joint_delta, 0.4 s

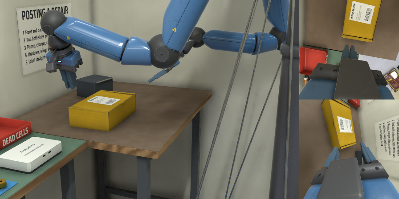R joints -29 -23 120 7 -40 -81, 421 -6 165, 70 48 -53, 59 4 81, 70. L joints 20 19 92 27 -110 -96, 540 282 170, 12 -41 -90, -99 -10 -9, 6. Torso joints 745. Base. Camera -241 1262 492, 43 -85 -29, -89 -45 0

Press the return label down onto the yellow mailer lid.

R503496504500500502500 L502500500498498496561 B500500500
